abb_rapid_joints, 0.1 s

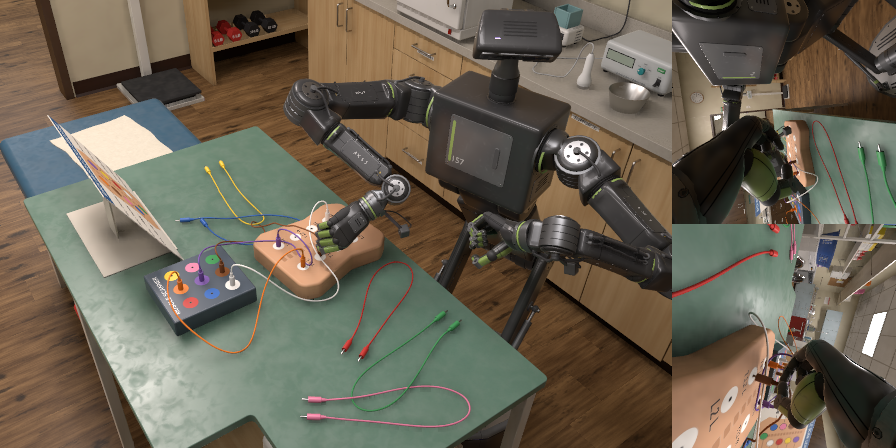R joints 105 26 -121 126 36 -104 62, 466 -190 997, 30 -78 -54, 93 37 -1, 0, tips 18 36 107, 19 49 108, 6 45 62, -10 43 56, -22 42 51. L joints 54 64 -38 119 129 -74 -109, 365 147 1088, 44 -59 -68, 80 60 -1, 12, tips 18 -28 106, 18 -66 107, 7 -44 74, -10 -41 66, -21 -39 60. Torso joints 431. Base. Camera 1345 589 1989, -60 -50 -62, -64 77 1
T_ROB_R: MoveAbsJ [104.8,26.0,-121.4,126.5,36.3,-104.4,62.0], vmax, fine, tool0;
T_ROB_R: g_MoveTo 0.0;
T_ROB_R: Set_thumb [17.8,36.4,106.5];
T_ROB_R: Set_index [19.5,48.7,108.1];
T_ROB_R: Set_middle [6.2,45.0,62.4];
T_ROB_R: Set_ring [-10.4,43.2,55.7];
T_ROB_R: Set_little [-22.0,41.9,50.6];
T_ROB_L: MoveAbsJ [54.3,64.4,-37.9,119.4,129.2,-74.4,-108.8], vmax, fine, tool0;
T_ROB_L: g_MoveTo 11.8;
T_ROB_L: Set_thumb [17.6,-27.9,106.5];
T_ROB_L: Set_index [17.7,-65.7,107.4];
T_ROB_L: Set_middle [6.6,-43.7,74.0];
T_ROB_L: Set_ring [-9.6,-40.5,66.0];
T_ROB_L: Set_little [-20.9,-38.8,59.9];
Set_torso [431.2];
Set_base [0.0,0.0,0.0];

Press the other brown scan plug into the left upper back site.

T_ROB_R: MoveAbsJ [104.9,31.1,-118.1,127.3,38.1,-98.4,61.8], vmax, fine, tool0;
T_ROB_R: g_MoveTo 0.3;
T_ROB_R: Set_thumb [18.9,44.0,102.5];
T_ROB_R: Set_index [21.5,40.6,102.1];
T_ROB_R: Set_middle [6.1,44.3,63.1];
T_ROB_R: Set_ring [-10.6,42.8,55.6];
T_ROB_R: Set_little [-21.6,41.8,50.6];
T_ROB_L: MoveAbsJ [54.2,64.4,-37.9,119.3,129.2,-74.5,-108.9], vmax, fine, tool0;
T_ROB_L: g_MoveTo 12.1;
T_ROB_L: Set_thumb [17.7,-28.2,106.3];
T_ROB_L: Set_index [17.7,-65.8,107.3];
T_ROB_L: Set_middle [6.6,-43.7,74.1];
T_ROB_L: Set_ring [-9.7,-40.6,65.4];
T_ROB_L: Set_little [-20.7,-38.7,60.0];
